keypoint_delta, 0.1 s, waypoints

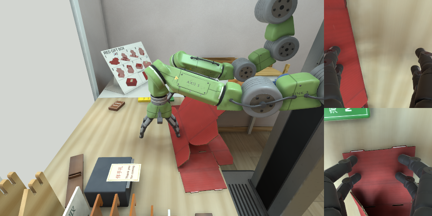R 81 460 795, 0 100 0, 100 0 2, 70, tips 18 -43 146, 18 43 147, -18 41 147, -18 -41 147. L -13 430 529, 0 100 7, -100 0 -2, 126, tips 18 74 147, 18 -74 147, -18 -76 146, -18 74 147. Base. Camera 1258, 0 51 86, 100 1 0

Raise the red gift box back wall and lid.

R504509499501499503492502501t500501500i500498500m500495500r500504501 L492492476499492544499492544t500499500i500500500m500498500r500500500 B500500500
